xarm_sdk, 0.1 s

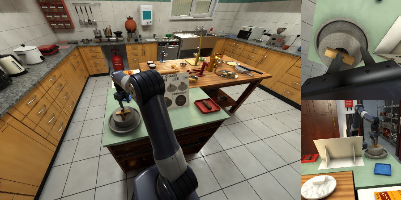R 580 120 140, 0 0 -100, 58 -82 0, 53. Base. Head -20 42. Camera 20 126 656, 70 -25 -67, -34 -94 0
arm.set_servo_cartesian([580.4, 120.0, 140.4, 179.9, -0.1, 35.4])
arm.set_gripper_position(408)
base.move(0.0, 0.0, 0.0)
head.move(-19.9, 42.0)

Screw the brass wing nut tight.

arm.set_servo_cartesian([565.3, 105.9, 140.0, 179.7, -0.2, 39.4])
arm.set_gripper_position(406)
